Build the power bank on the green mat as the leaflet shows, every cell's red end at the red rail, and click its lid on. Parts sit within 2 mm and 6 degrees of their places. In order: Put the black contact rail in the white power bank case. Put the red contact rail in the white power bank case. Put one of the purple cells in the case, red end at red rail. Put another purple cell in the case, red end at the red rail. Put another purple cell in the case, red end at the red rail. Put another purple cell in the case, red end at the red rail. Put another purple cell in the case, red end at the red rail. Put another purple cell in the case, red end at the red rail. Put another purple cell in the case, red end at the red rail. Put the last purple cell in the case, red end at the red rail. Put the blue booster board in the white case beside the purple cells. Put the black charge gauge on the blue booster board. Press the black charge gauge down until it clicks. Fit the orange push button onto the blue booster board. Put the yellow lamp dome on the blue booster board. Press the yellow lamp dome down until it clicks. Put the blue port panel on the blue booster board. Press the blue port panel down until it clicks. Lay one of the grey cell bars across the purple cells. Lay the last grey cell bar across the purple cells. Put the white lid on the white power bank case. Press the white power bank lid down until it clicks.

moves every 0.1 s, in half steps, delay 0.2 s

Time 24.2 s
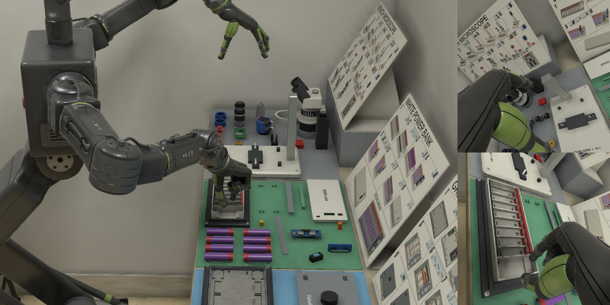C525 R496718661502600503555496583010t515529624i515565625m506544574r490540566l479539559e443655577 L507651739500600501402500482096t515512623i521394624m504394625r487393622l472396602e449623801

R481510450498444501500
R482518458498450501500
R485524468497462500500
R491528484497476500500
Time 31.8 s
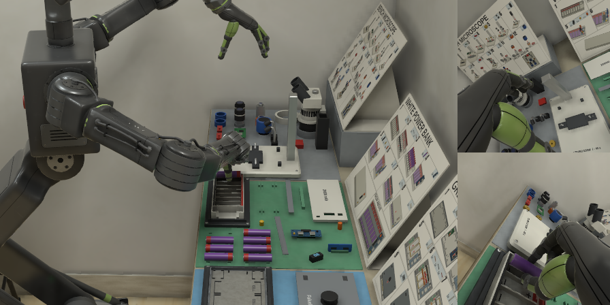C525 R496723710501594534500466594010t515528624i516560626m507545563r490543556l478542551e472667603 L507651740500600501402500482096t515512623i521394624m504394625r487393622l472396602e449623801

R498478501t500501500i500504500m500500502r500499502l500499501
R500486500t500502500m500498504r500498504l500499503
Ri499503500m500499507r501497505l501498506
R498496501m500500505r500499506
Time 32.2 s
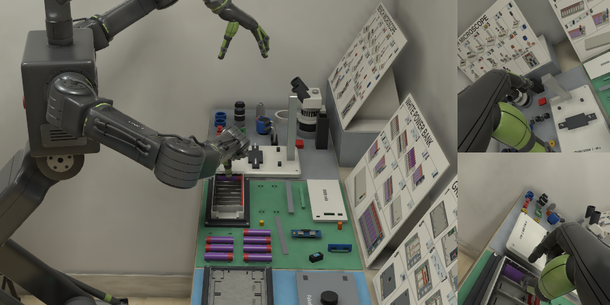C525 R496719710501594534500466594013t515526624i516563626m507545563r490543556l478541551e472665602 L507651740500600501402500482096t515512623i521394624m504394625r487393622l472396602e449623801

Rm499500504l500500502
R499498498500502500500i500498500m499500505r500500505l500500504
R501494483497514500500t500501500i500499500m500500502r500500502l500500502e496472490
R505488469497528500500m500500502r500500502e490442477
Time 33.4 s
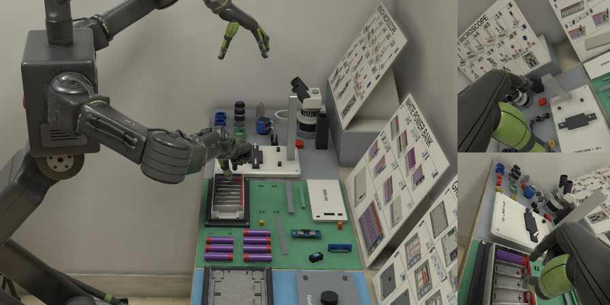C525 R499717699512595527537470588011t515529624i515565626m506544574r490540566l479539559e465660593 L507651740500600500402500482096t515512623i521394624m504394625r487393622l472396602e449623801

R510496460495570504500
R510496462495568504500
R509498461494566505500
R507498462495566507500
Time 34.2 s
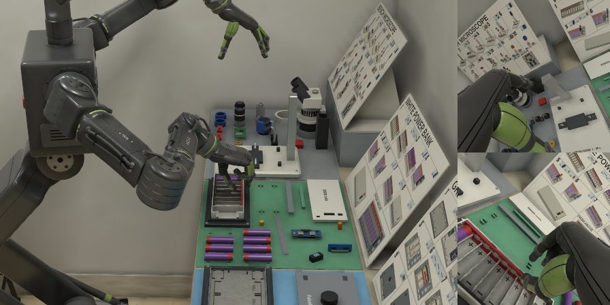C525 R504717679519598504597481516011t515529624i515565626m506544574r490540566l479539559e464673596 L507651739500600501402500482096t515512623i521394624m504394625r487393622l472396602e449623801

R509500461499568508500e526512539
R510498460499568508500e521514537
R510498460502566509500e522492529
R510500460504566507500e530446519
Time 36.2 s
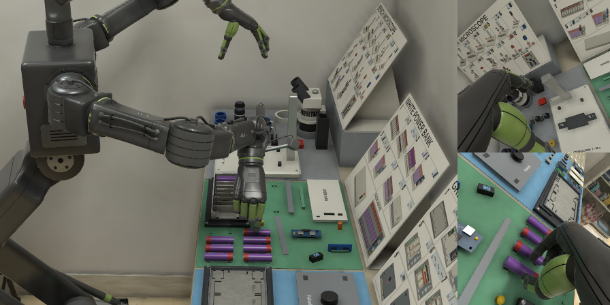C525 R513725645499600500500500400011t515529624i515565626m506544574r490540566l479539559e476657608 L507651740500600501402500482096t515512623i521394624m504394625r487393622l472396602e449623801

R500524506
R500526506
R500518503
R498508501
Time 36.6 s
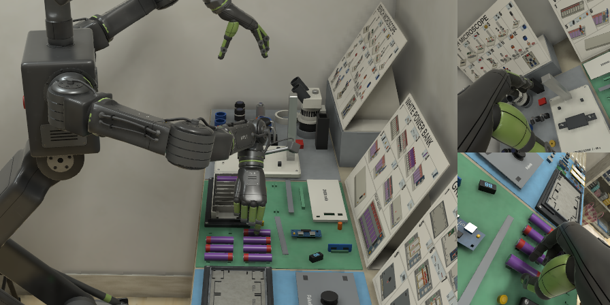C525 R514728646499600500500500400011t515529624i515565626m506544574r490540566l479539559e477658609 L507651739500600501402500482096t515512623i521394624m504394625r487393622l472396602e449623801

hold
hold
Rt500503500i501496500
Rt500504500i501494500
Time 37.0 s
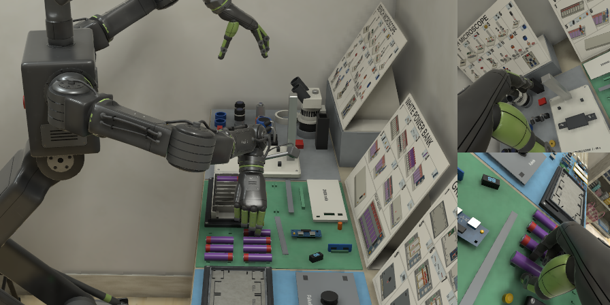C525 R514731646499600500500500400011t515529624i515565626m506544574r490540566l479539559e477660610 L507651739500600501402500482096t515512623i521394624m504394625r487393622l472396602e449623801

Rt500504500i501494500
Rt500504500i500498499
R498500501t500503499i500495498m500500499
Rt500507498i501490497m500500497r500500497l500500498
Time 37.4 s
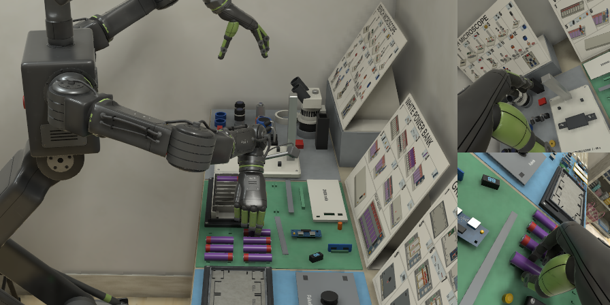C525 R514731646499600500500500400007t515531624i516562626m506544574r490540566l479539559e477660610 L507651739500600501402500482096t515512623i521394624m504394625r487393622l472396602e449623801

Rt501511496i502487496
Rm500500497r500500497l501500497
Rm500500497r500500497
Rm500500497r500500497l501500498
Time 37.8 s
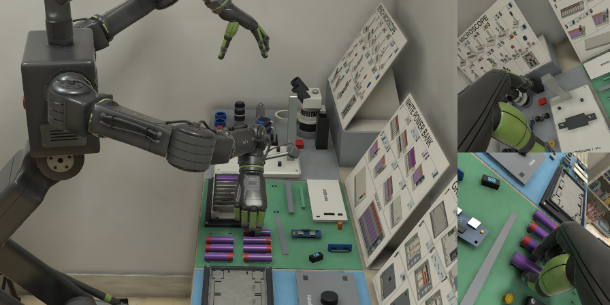C525 R514731646499600500500500400005t515532624i515561625m506544572r490540564l479539558e477660610 L507651739500600501402500482096t515512623i521394624m504394625r487393622l472396602e449623801

Rm500500497r500500497l500500498
hold
R498486501m500500497r500500497l500500498
R498468501500498500500
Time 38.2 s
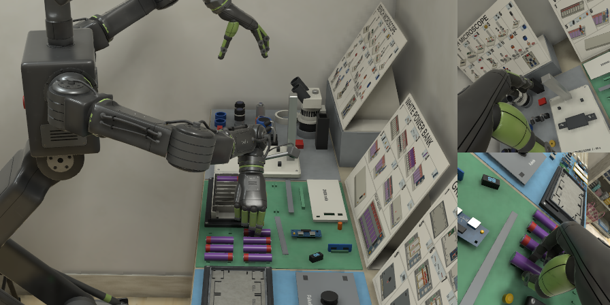C525 R514731646499600500500500400005t515532624i516560625m507544569r490540561l479539556e477660610 L507651739500600501402500482096t515512623i521394624m504394625r487393622l472396602e449623801

R495458504500482500500m500500497r500501497l500501498
R492458507504462502500
R491462511505446503500m500500497l500501499
R489470515505436503500m500501498r499501499l500501499e481470469
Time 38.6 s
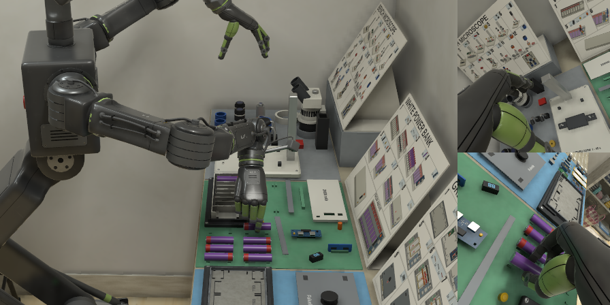C525 R514726646499600500506500400005t515532624i516560625m507544566r490540558l479540553e476657608 L507651740500600500402500482096t515512623i521394624m504394625r487393622l472396602e449623801

R489476518504434505500
R489480518504434505500
R487486519502434506500r500502499l500501499
R486488520502432506500
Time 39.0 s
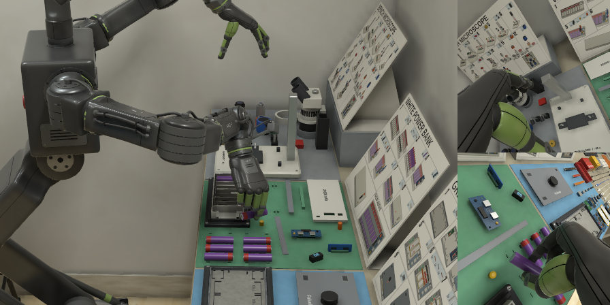C525 R512719649495600503549505413005t515532624i516560625m507545563r490542556l478541551e472652602 L507650739500600501402500482096t515512623i521394624m504394625r487393622l472396602e449623801

R487490522502434506500
R487492519501434504500e475488474
R486494520500434506500
R487494522500434506500
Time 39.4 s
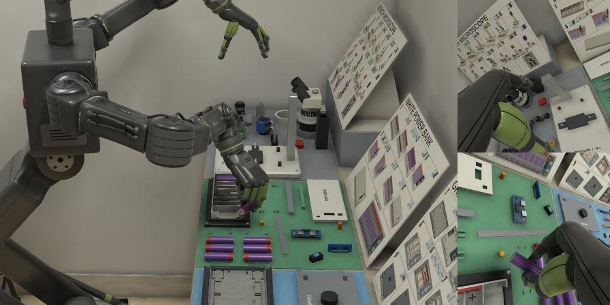C525 R509717653490600502581509442006t515532624i516560625m507545563r490543556l478542551e467650595 L507651739500600500402500482096t515512623i521394624m504394625r487393622l472396602e449623801

R487496522500432506500
R486496520498432507500
R486498520497434505500
R486498523495434504500
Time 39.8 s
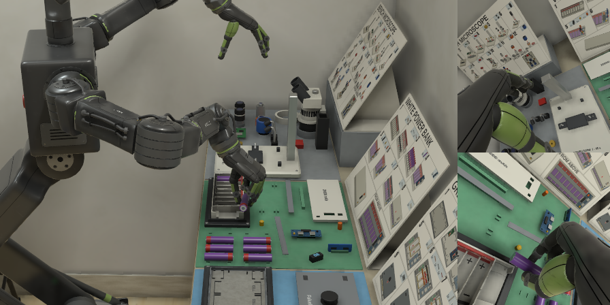C525 R506716658486599494599513495006t515532624i516560625m507545563r490543556l478542551e462649590 L507651739500600501402500482096t515512623i521394624m504394625r487393622l472396602e449623801

R484498522495434504500e493492495
R484498522495432504500e498490501
R483498523495432504500e501490502
R484498524494432502500
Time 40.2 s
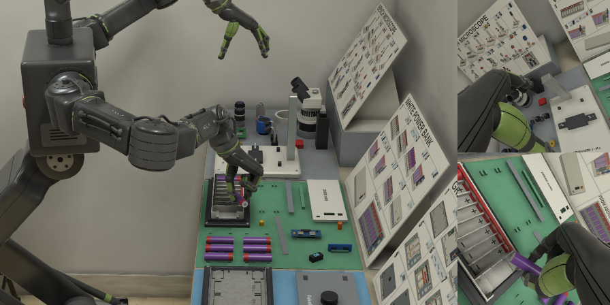C525 R503717662488598484589518543006t515532624i516560625m507545563r490543556l478542551e460648588 L507651739500600501402500482096t515512623i521394624m504394625r487393622l472396602e449623801

R481502524493434501500
R481502524493434501500
R480504525494434500500
R480508525494436500500
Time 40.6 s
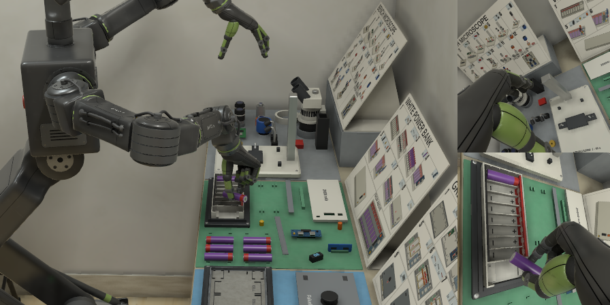C525 R501717665495597477561521576006t515532624i516560625m507545563r490543556l478542551e461647589 L507651739500600501402500482096t515512623i521394624m504394625r487393622l472396602e449623801

R483514520494446500500
R488518513496458498500
R492514507499476498500
R495504504500492500500
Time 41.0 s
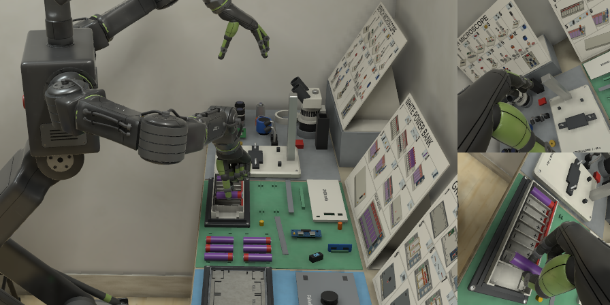C525 R497719671509596473515526595006t515532624i516560625m507545563r490543556l478542551e465647593 L507651739500600501402500482096t515512623i521394624m504394625r487393622l472396602e449623801

R498498501
hold
hold
hold
R497502500500500503500e504492505
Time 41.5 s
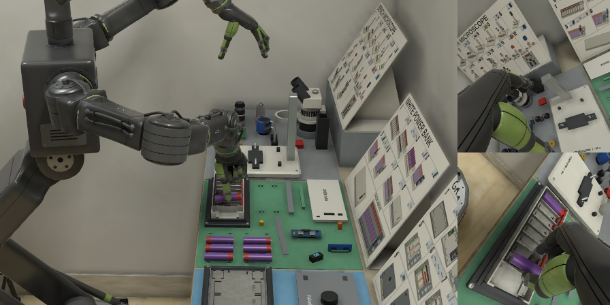C525 R496721672512596473505526596006t515532624i516560625m507545563r490543556l478542551e466648594 L507651739500600501402500482096t515512623i521394624m504394625r487393622l472396602e449623801

R496508501498500504500e507496508
R494508502498498504500
R493506501498498504500
R496502501499500508500
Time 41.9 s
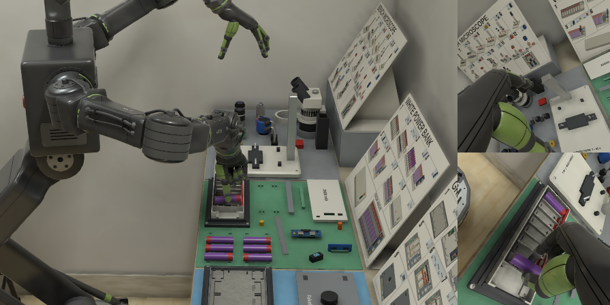C525 R496723672510596473504527596006t515532624i516560625m507545563r490543556l478542551e466647594 L507651740500600501402500482096t515512623i521394624m504394625r487393622l472396602e449623801

R498504501500500516500
R503504500500500516500
R503502500500500513500
R501498502501500507500
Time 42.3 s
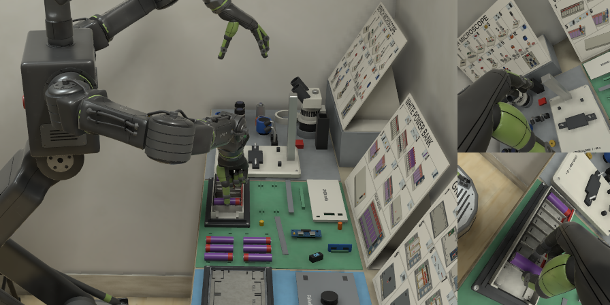C525 R496724672502596472501528596006t515532624i516560625m507545563r490543556l478542551e467649596 L507651739500600501402500482096t515512623i521394624m504394625r487393622l472396602e449623801

hold
hold
hold
Rt501506499i501494499
Rt499500500i500499500
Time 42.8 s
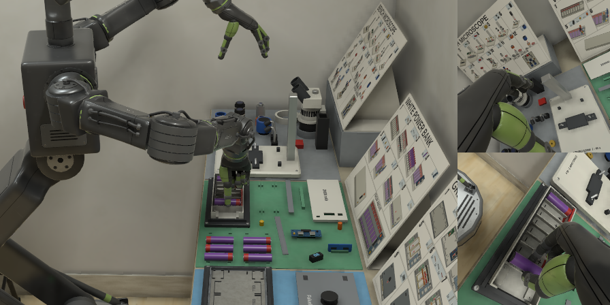C525 R496724672497596473500527596006t515532624i516560625m507545563r490543556l478542551e468649597 L507651739500600501402500482096t515512623i521394624m504394625r487393622l472396602e449623801

Rt500498500i500502500
R498496501t500497500i500503500
R498490501
R497482500t501500500
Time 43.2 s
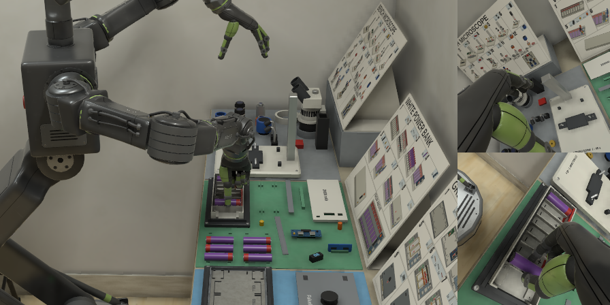C525 R496724672497596473500527596008t515530624i516562626m507545563r490543556l478542551e468649597 L507651739500600501402500482096t515512623i521394624m504394625r487393622l472396602e449623801

R497478500t501500500i499502500m500498503r500498504l500498503
R498478501t500499500m500499503l500499503
R498484501m500499507r500498507l501498506
Rm500500504r500500504l501499503
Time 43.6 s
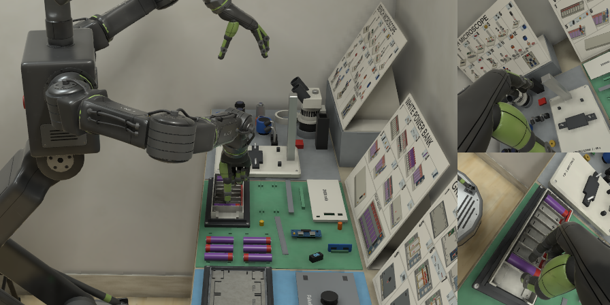C525 R496721672498596473500527596010t516529624i515565626m507544564r490542558l478541552e468648596 L507651739500600501402500482096t515512623i521394624m504394625r487393622l472396602e449623801

Rr500500504l501498503
Rm499500502r500500502l501499503
R497498500500504500500t500501500i500499499r500500502
R496492490502520499500m500500502r500500502
